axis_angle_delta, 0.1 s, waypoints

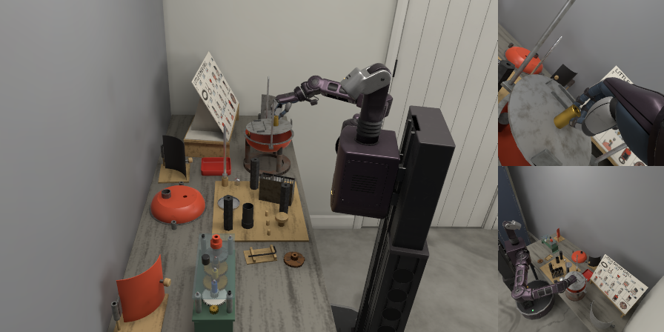R 371 -492 232, 37 12 -92, 86 33 39, 8, tips 13 29 104, 21 55 107, 5 43 104, -9 36 47, -18 35 42. Base. Camera 170 1115 983, 16 -84 -52, -98 -20 3

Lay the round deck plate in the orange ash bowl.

position: -0.7 -0.3 -1.3; rotation: -0.21 -0.43 0.88 1.5; gripper: 0.0; thumb: 0.7 2.8 -1.3; index: -0.6 -2.9 -1.5; middle: 0.0 0.1 0.0; ring: 0.0 0.0 0.0; little: 0.1 -0.1 0.1
base: 0.0 0.0 0.0
